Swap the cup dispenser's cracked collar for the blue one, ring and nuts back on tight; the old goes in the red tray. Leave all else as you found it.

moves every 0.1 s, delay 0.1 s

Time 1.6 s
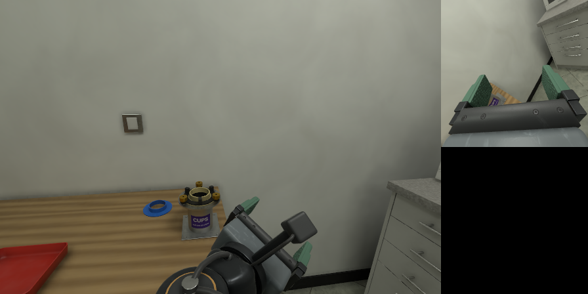C516 R523558321562507578569541441094e565554238 E506516

hold
E508510
E528535
E553567
E573592
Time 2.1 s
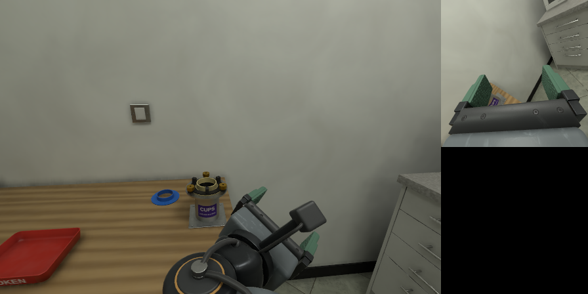C521 R528556319566507574566541437094e566552234 E510521

E579598
E567583
E542553
hold
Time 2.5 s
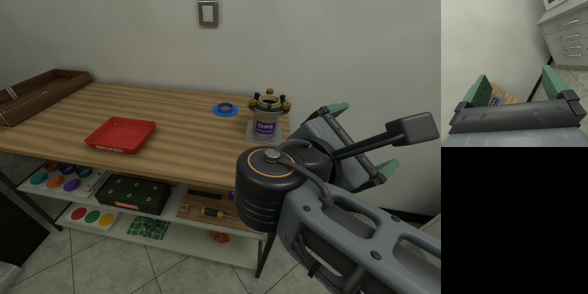C543 R555547309586507551544541420094e565543216 E527543

hold
hold
hold
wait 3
R500497500e500497500
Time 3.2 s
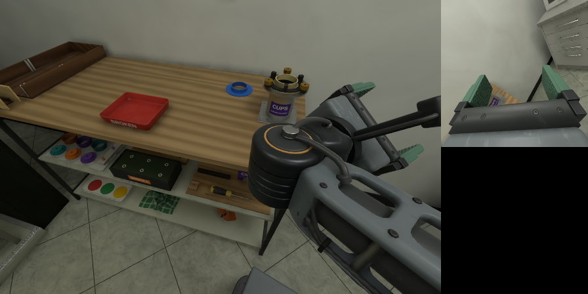C546 R559546307588507547540541418094e565542214 E530546

R500492500e500492500
R500486500e500486500
R500482500e500481500
R500477500e500479500
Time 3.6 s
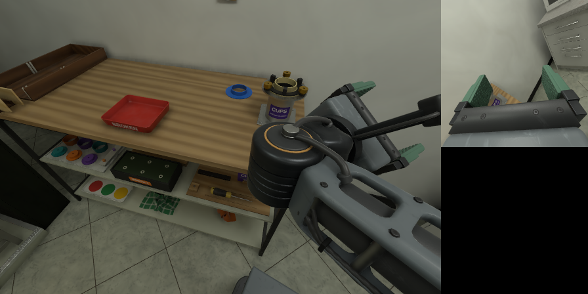C546 R558546307588507547540541418094e565543214 E530546

R500473500e500479500
R500476500e500479500
R500478500e500479500
R500480500e500479500
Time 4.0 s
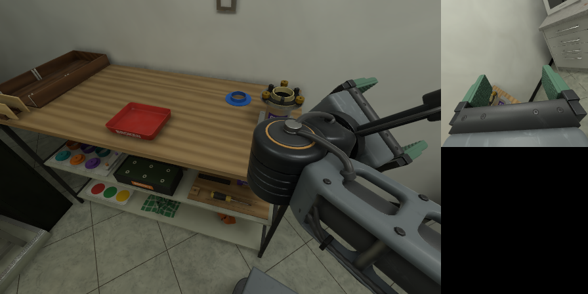C546 R558545307588507547540541418094e565543214 E530546

R500480500e500479500
R500479500e500479500
R501478500e500479500
R501479500e500479500
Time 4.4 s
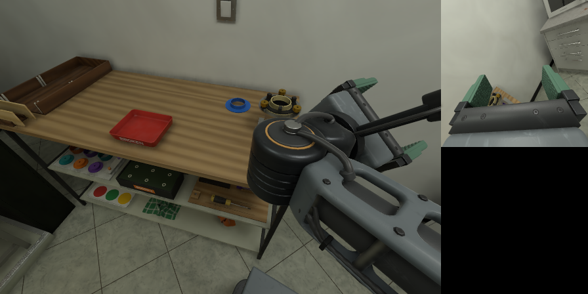C546 R558544307588507547540541418094e565543214 E530546

R500479500e500479500
R500479500e500479500
R500479500e500479500
R500479500e500479500
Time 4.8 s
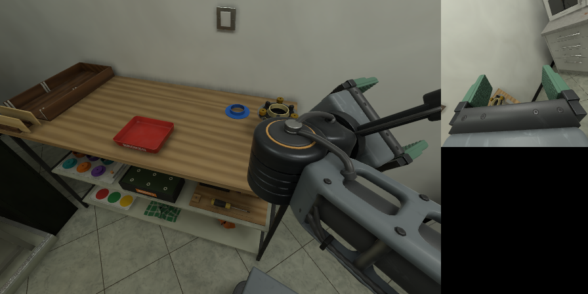C546 R558544307588507547540541418094e565542214 E530546

R500480500e500479500
R500479500e500479500
R500479500e500479500
R500479500e500479500
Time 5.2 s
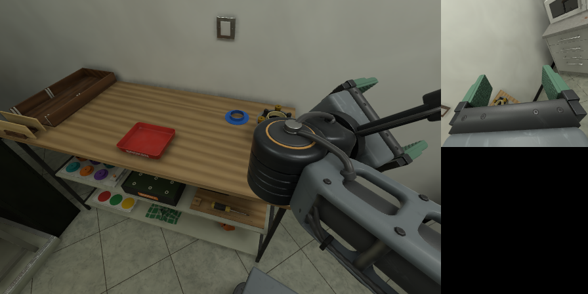C546 R558544307588507547540541418094e565543214 E530546

R500480500e500479500
R500482500e500479500
R500485500e500479500
R500489500e500484500
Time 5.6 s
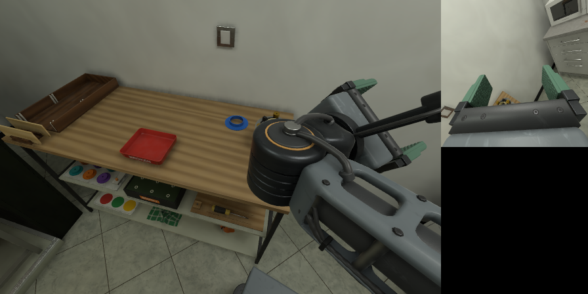C546 R558545307588507547540541418094e565543214 E530546

hold
hold
hold
hold
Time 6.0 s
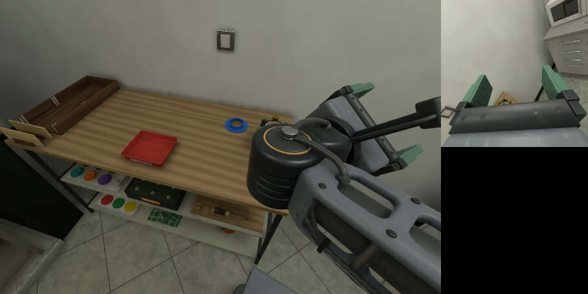C546 R558546307588507547540541418094e565542214 E530546

hold
B501500502
B505500510
B511500523
B517501538
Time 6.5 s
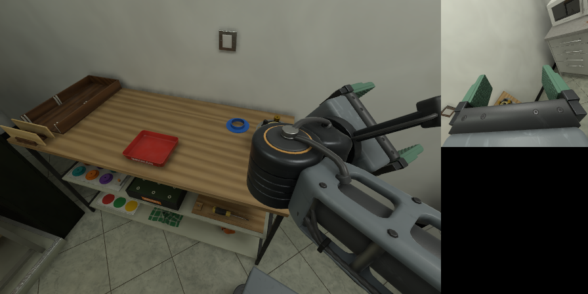C546 R558546307588507547540541418094e564542214 E530546

B522501550
B527502559
B532502566
R500500501 B535502572
